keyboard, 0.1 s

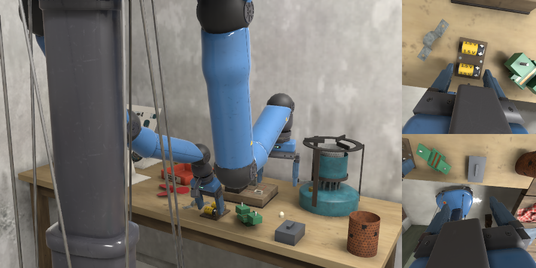R 230 456 1302, 0 100 0, 96 0 -29, 94. L 37 630 1502, 18 94 29, 84 0 -54, 72. Base. Camera 666, 0 24 97, 100 0 0

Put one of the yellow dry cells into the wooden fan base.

L> x33
